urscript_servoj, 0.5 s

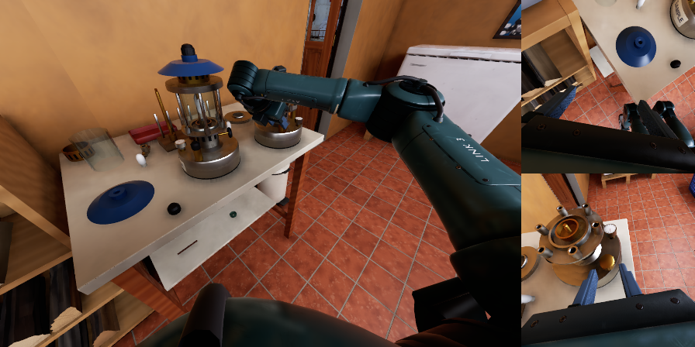R joints 100 21 -92 77 -126 105 100, 617 -198 105, 44 -56 -70, -78 -62 1, 39. L joints 142 98 -101 129 -77 102 20, 321 379 146, 41 -11 -91, -26 -97 0, 110. Torso joints 202. Base. Camera 112 -20 340, 74 -18 -64, -23 -97 0
servoj([1.7470, 0.3597, -1.6043, 1.3389, -2.1948, 1.8397, 1.7403]) # right
rq_move(165) # right
servoj([2.4772, 1.7148, -1.7555, 2.2512, -1.3396, 1.7826, 0.3438]) # left
rq_move(0) # left
set_torso([0.202])
set_base([0.000, 0.000, 0.0000])

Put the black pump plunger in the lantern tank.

servoj([1.9861, 0.4504, -1.7647, 1.6450, -1.9245, 1.8814, 1.9405]) # right
servoj([2.4749, 1.7173, -1.7581, 2.2530, -1.3426, 1.7796, 0.3425]) # left
set_torso([0.203])
set_base([0.000, 0.000, 0.0001])
